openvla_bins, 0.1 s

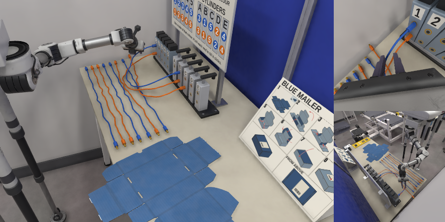R -162 -334 1591, 15 12 98, 98 14 -16, 23. Base. Camera 847, 0 -78 -63

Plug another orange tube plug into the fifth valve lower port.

118 121 142 129 118 120 53 128 128 128
